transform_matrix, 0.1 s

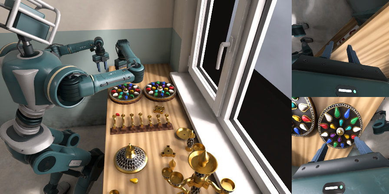R 521 -87 843, 0 1 -100, -98 20 0, 85. L 569 182 783, 1 0 -100, 98 -22 1, 43. Base. Camera -339 -916 1505, 65 50 -57, 61 -79 0
right matrix: -0.204 -0.979 0.003 0.521 -0.979 0.205 0.010 -0.087 -0.010 -0.001 -1.000 0.843; gripper: 0.085
left matrix: 0.217 0.976 0.011 0.569 0.976 -0.217 -0.002 0.182 0.000 0.011 -1.000 0.783; gripper: 0.043
base: 0.000 0.000 0.000

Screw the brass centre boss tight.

done
